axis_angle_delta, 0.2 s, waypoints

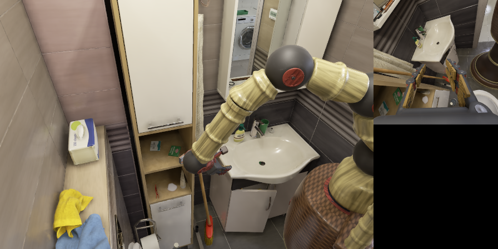R 493 140 389, 13 -75 -65, -91 17 -38, 59. Camera 52 775 1173, 57 -55 -60, -70 -72 0

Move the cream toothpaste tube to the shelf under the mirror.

position: 1.0 1.4 -3.9; rotation: -0.51 0.27 0.82 9.2; gripper: 3.4
